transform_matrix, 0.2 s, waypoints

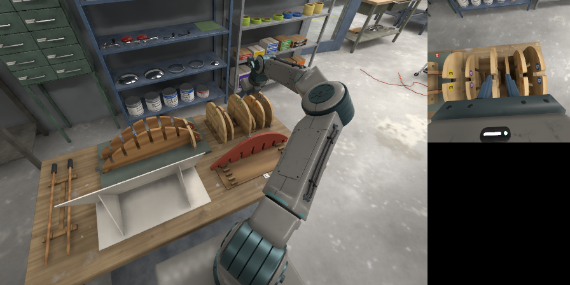R 688 -360 1055, 48 1 -88, 2 -100 0, 28. Base. Camera -4 117 1610, 62 -28 -74, -41 -91 0
matrix: 0.877 0.019 0.480 0.688 0.015 -1.000 0.011 -0.360 0.480 -0.002 -0.877 1.055; gripper: 0.028
base: 0.000 0.000 0.000

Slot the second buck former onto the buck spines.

matrix: 0.880 0.015 0.476 0.704 0.011 -1.000 0.010 -0.411 0.476 -0.003 -0.880 1.043
